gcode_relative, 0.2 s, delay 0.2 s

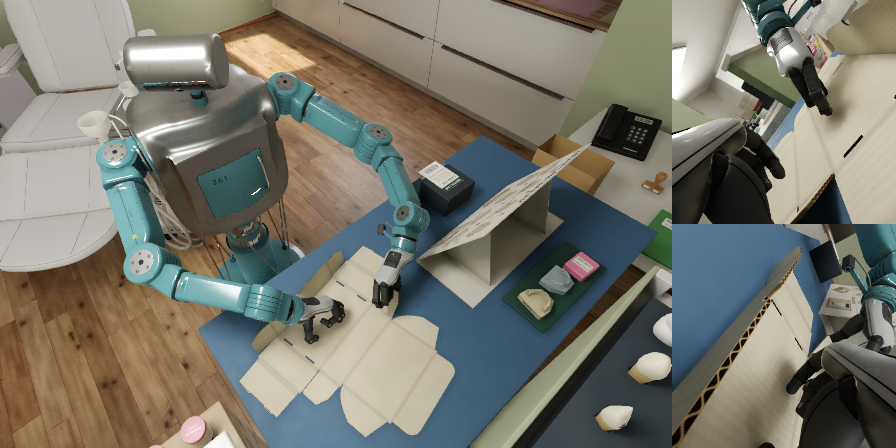R 653 -28 8, 39 3 -92, -6 100 0, 37, tips 15 11 113, 15 83 115, 6 43 75. L 693 125 32, 37 -26 -89, -30 88 -38, 29, tips 15 -11 114, 18 -66 108, 6 -44 74. Base. Camera 1011 -197 898, -54 33 -77, 58 81 -6

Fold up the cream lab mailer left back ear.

T1 G91 G1 X0.0 Y0.0 Z0.0 A0.0 B0.0 C0.0 S46.6
T2 G91 G1 X5.3 Y-18.8 Z6.4 A0.0 B0.0 C0.0 S25.6
T2 M100 (index) 0.9 2.8 0.1
